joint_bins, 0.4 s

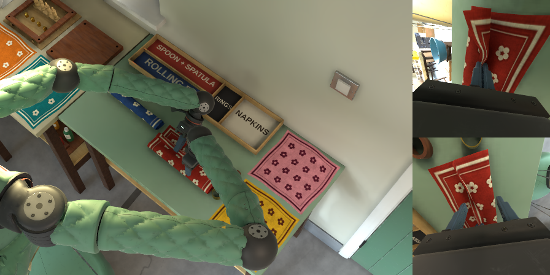R joints 87 76 -117 120 78 -64 -29, 559 -441 68, -4 8 -100, -96 26 6, 66. L joints 71 -17 -105 49 117 -99 -39, 614 -341 27, -68 19 -71, 69 -19 -70, 2. Torso joints 735. Base. Camera -161 -813 1809, 43 19 -88, 42 -91 0

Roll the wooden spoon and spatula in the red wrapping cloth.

126 131 128 134 114 133 136 154 128 128 128 128 128 128 128 0 128 128 128 128
